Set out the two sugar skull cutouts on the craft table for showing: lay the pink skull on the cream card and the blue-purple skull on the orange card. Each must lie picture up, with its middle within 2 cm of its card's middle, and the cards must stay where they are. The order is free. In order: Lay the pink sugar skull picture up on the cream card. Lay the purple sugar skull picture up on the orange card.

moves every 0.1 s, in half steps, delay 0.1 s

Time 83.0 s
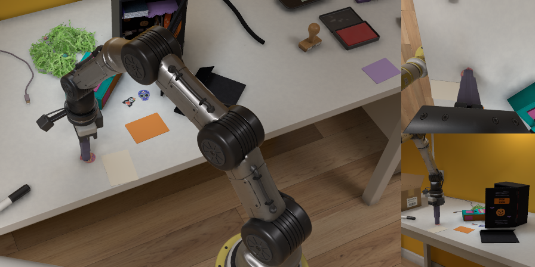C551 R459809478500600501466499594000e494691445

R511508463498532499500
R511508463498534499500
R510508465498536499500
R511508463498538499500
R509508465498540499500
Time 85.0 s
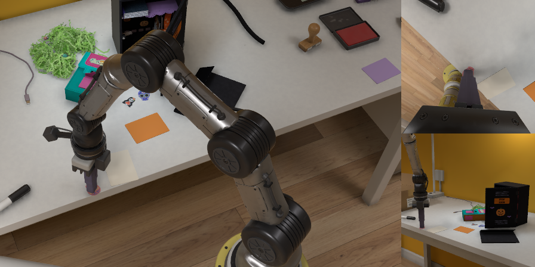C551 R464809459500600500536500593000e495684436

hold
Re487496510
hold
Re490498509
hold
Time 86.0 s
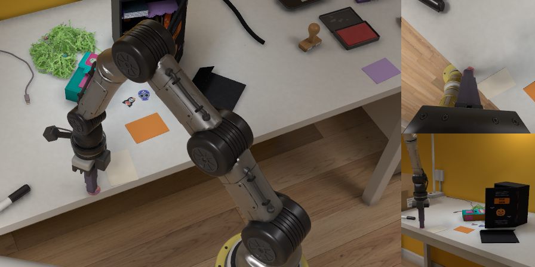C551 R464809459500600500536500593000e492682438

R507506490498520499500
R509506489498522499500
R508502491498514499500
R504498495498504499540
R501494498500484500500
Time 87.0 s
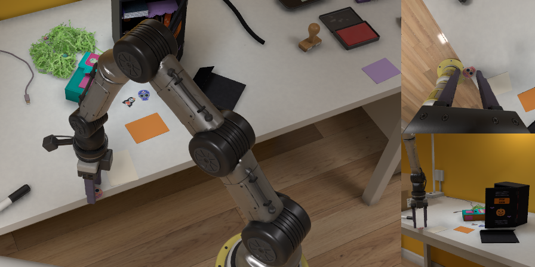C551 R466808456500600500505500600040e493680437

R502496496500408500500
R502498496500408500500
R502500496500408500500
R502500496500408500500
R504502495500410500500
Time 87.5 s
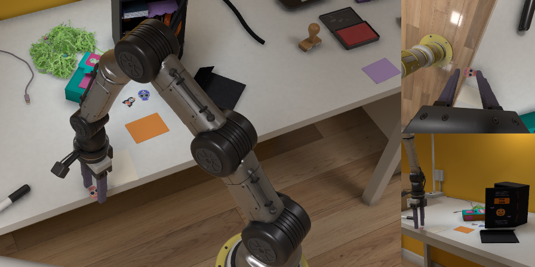C551 R466807455500600500427500568040e493679436

R504502495500410500500
R502502496500408500500
R502504496500408500500
R502504496500418500500e492498503
R502504496500430500500
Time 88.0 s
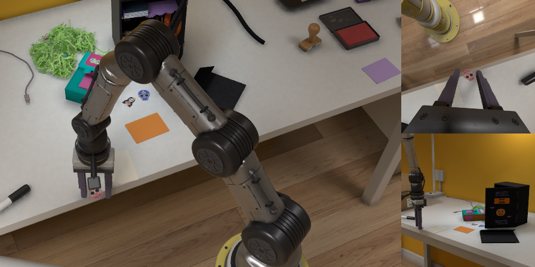C551 R467808454500600500401500488040e493679436

R502508496500452500500
R501512498500482500500
R500510500
R500504500500500500500
hold
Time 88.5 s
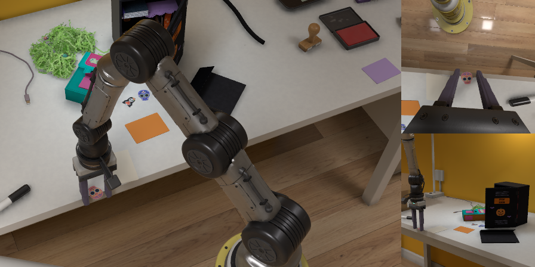C551 R467810453500600500411500455040e491680437

hold
R502498501
R504500502500500500497
hold
R502500501500500500497
hold
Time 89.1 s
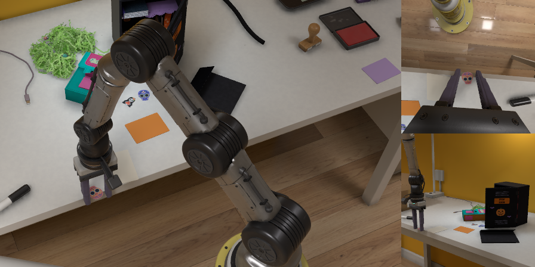C551 R468810453500600500411500455037e491680437

R499500502500500500497
hold
R500500500500500500497
hold
R500500500500500500497
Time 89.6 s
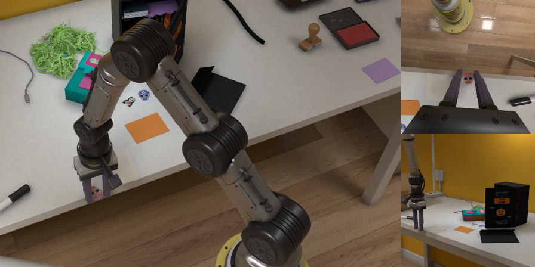C551 R468810454500600500411500455029e492680437

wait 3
R500494500
R499488502
R495486511
R492488523500504500500
R498488534500518500500
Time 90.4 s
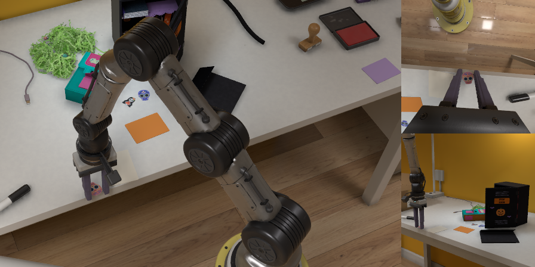C551 R467808455500600500411500455028e493679437

R506488537500536500500
R514490532500544500500
R519492528500546500500
R523496523500546500500
R526500522500546500500
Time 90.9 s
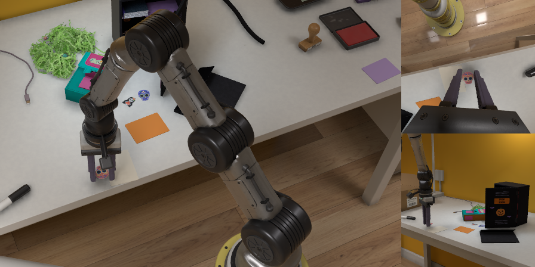C551 R470805464500600500401500490028e497678441

R527502523501548498500
R526504522501544498500
R520510519500534500500
R513514514500524500500
R508508508500512500500
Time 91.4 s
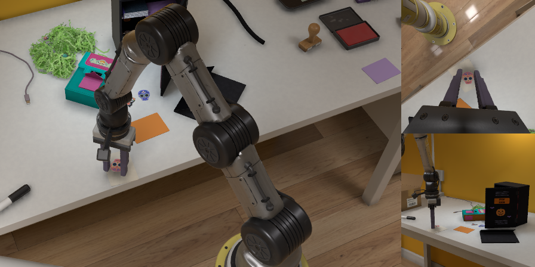C551 R477807470500600500404500528028e500679445

R501502503
hold
hold
R500508500
R500514500
R501510498
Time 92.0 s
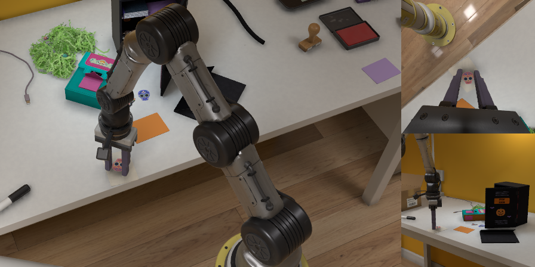C551 R477808470500600500405500531028e500680447

hold
hold
hold
R499500502500500500514
hold
R500500500
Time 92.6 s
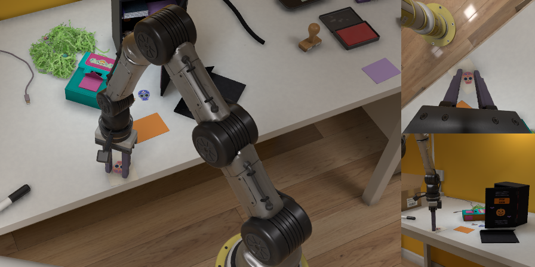C551 R477809470500600500405500531031e500681447

hold
hold
hold
R500482504
R502464512500502500500
R507450534503518499500
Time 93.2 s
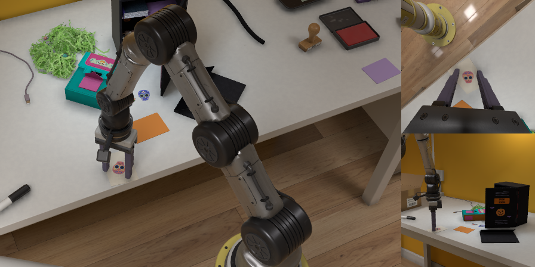C551 R477808471500600500405500531042e500680447

R513446556506534496460
R515452572509550495460
R518464580511562494463
R519474582510566491500
R517482581509568489500
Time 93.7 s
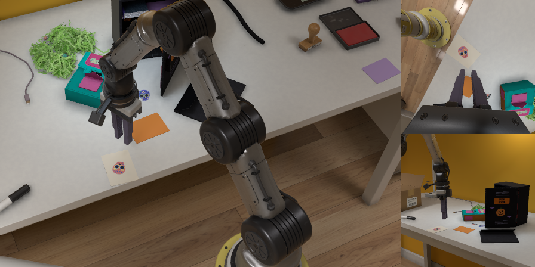C551 R480795486504600505423500563008e507676447

R516490579507568488500
R516494581507566488500
R516498585505566487500
R519504588504564486500
R518512590502552490500
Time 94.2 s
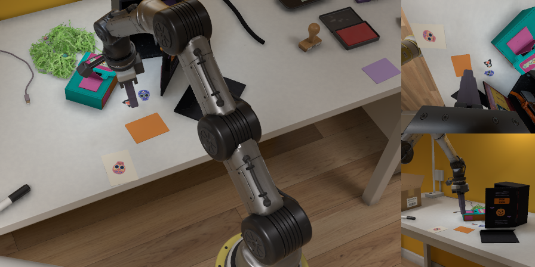C551 R485792509519598504476501597000e506687458

R514520584503536493500
R509522565502518496500
R505518544
R503510523
hold
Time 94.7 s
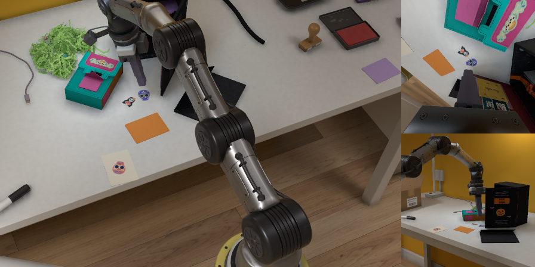C551 R488796529526597498506501600000e506709471

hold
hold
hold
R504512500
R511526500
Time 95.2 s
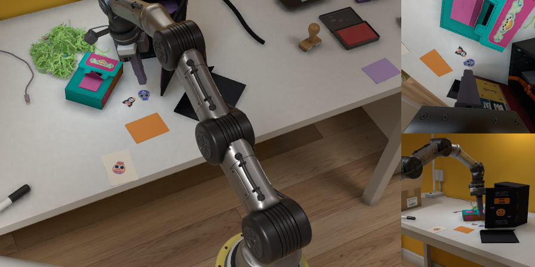C551 R489797530526597499505500600000e506709472

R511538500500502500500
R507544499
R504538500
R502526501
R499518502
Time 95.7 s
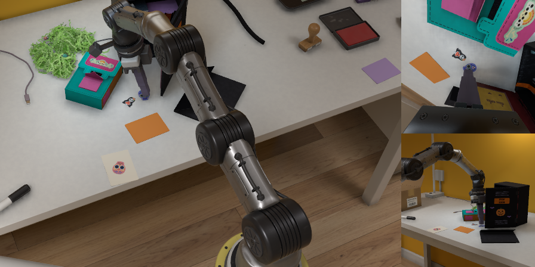C551 R491807529526597498506500600000e506713473

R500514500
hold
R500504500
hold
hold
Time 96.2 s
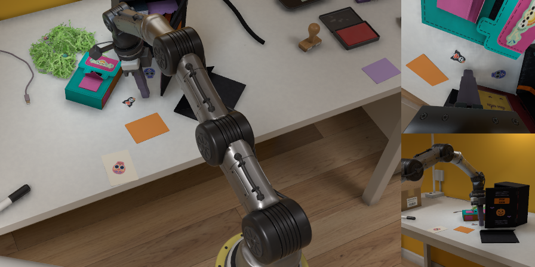C551 R491809530526597498506500600000e506715474

R500500500
R500494500500498500500
R501480509501490498500
R504470521500478496500
R506472542501458492500
R509482560503440488500
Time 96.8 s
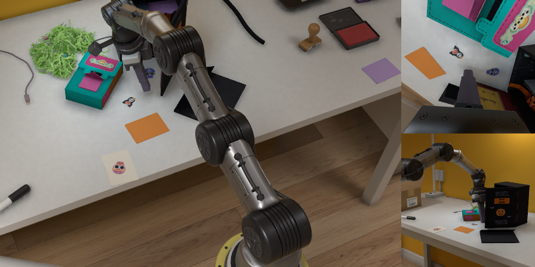C551 R491804533528596502493500600000e506714473

R509498565503442488500
R509514560504454491500
R506524542502474494500
R502524520
R501520509
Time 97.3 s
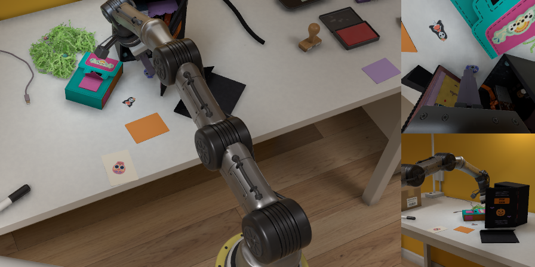C551 R493807547532593516455500589000e506724476

R498514504
R500508500
hold
hold
R500506496500496500500
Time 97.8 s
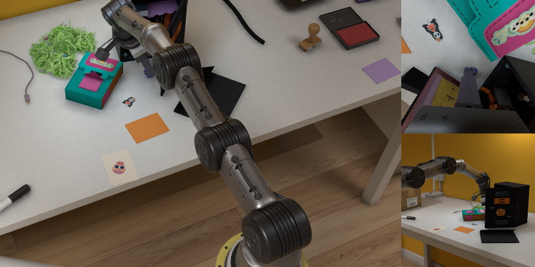C551 R493809548532593516455500589000e506728477

R498506490500492500500
R498506484498490499500
R498506480498486499500
R498506480498480499500
R497506477498476499500
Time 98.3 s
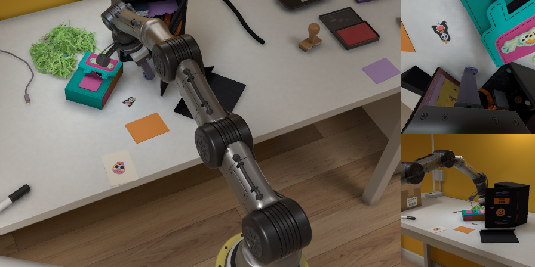C551 R492808545530593520446500584000e506721475

R498506475500472500500
R496506474499470502500
R496506474498468499500
R496506474498468499500
R498506475498468499500
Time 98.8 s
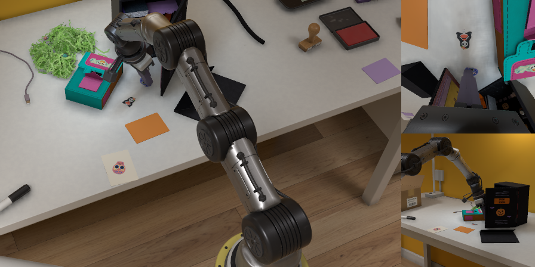C551 R491808540524593528425500566000e506709471

R498506475498470499500
R498506473498470499500
R500506474498468499500
R502506475498468499500
R502506475498468499500
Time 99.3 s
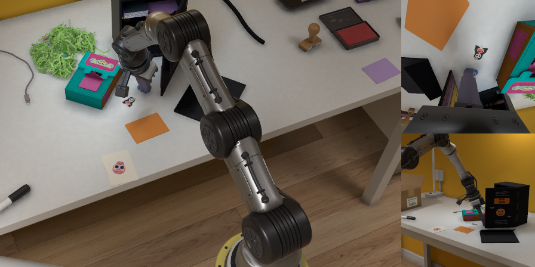C551 R491808534515593533409500540000e508700468

R504506476498468499500
R505506474498468499500
R507506475497468501500
R507506475498470499500
R506506476500472500500
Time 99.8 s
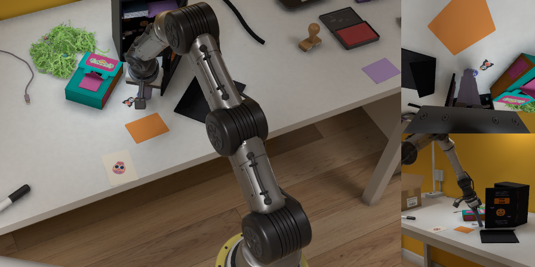C551 R491808528504593536401500511000e511694466

R504506480500472500500
R505506483498478499500
R504506486498484499500
R504506491
R502506494498498499500
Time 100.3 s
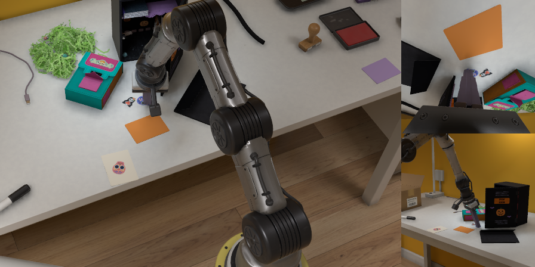C551 R492809524496593537400500490000e513690465

hold
hold
R503504493498494499500
R503504488496486498500
R503506488494478498500
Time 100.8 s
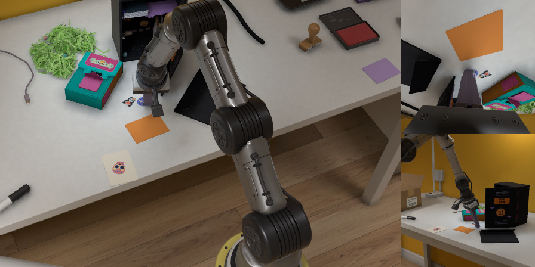C551 R492809523495593536401500486000e514690465

R504506486492474499500
R504506484488472497500
R501506483485472494500
R496508483482472492500
R490508483476470490500
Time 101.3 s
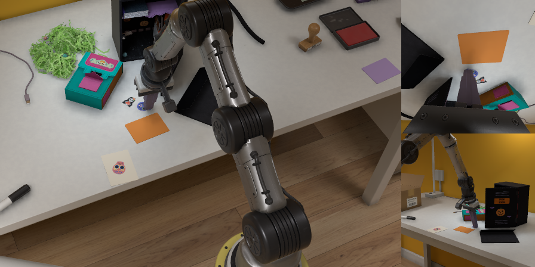C551 R492809520491596525407501462000e516689466

R486508481472470488500
R484508480473470486500
R482508481478472486500
R480506485487476490500
R479506487493480495500
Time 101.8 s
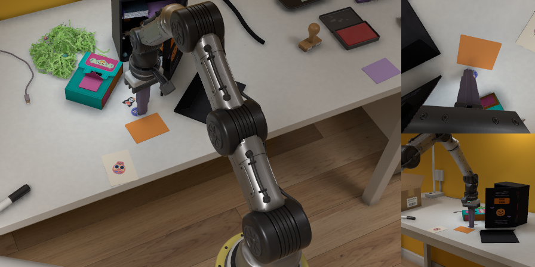C551 R488809516499600503421501439000e513695468

R479506489496482498500
R477506488498484499500
R476506490498488499500
R477506492499488502500
R473506491499486502500
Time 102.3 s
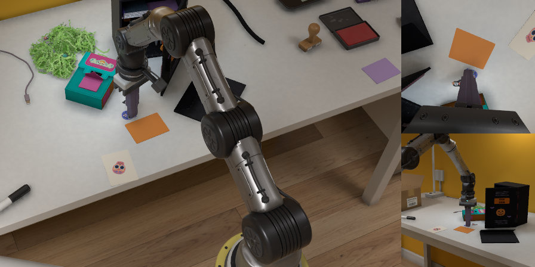C551 R482809514500600500431500427000e509697467

R471506487500486500500
R471506486500486500500
R473506482500486500500
R474506478500484500500
R478506475498484499500
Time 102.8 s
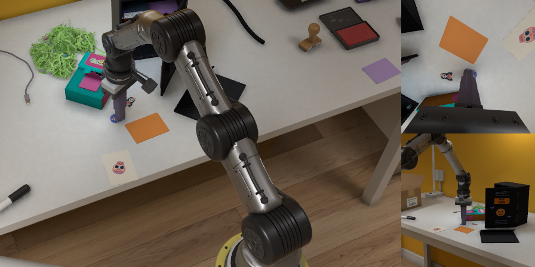C551 R475809510500600501442501418000e505697465

R481506472497484501500
R485506470499484502500
R486506468500482500500
R486506468498480499500
R487506469498476499500
